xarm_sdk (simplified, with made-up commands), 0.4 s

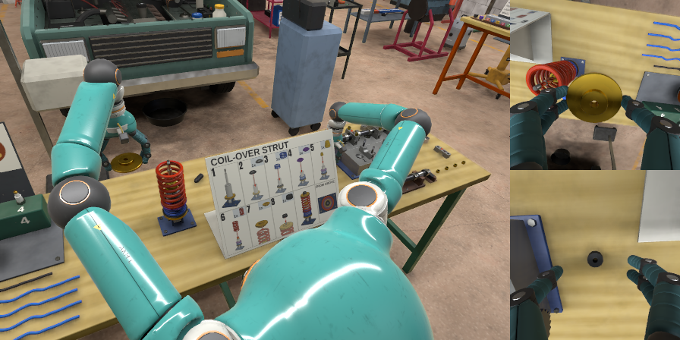R 388 -631 54, 0 1 -100, 34 94 1, 94, tips 0 -56 145, 12 55 146, -12 55 146. L 601 66 305, 0 -2 -100, 28 96 -2, 73, tips 0 45 146, 12 -44 147, -12 -45 147. Base. Camera -79 326 850, 51 -57 -64, -71 -70 6
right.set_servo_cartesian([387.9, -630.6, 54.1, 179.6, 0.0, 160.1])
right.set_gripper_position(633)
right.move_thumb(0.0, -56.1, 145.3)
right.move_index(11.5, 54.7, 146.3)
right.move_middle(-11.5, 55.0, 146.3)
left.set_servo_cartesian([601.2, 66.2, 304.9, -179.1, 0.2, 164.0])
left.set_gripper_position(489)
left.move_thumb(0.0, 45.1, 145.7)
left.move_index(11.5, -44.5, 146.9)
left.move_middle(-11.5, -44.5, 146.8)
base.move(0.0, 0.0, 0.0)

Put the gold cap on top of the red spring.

right.set_servo_cartesian([387.9, -630.8, 54.4, 179.6, 0.0, 160.1])
right.set_gripper_position(635)
right.move_thumb(0.0, -56.4, 145.3)
right.move_index(11.5, 55.4, 146.1)
right.move_middle(-11.5, 54.6, 145.9)
left.set_servo_cartesian([576.4, -19.3, 317.7, -178.8, -0.1, 172.9])
left.set_gripper_position(388)
left.move_thumb(0.0, 27.2, 143.7)
left.move_index(11.5, -30.2, 145.9)
left.move_middle(-11.5, -30.2, 145.8)
base.move(-0.2, -0.2, 0.0)
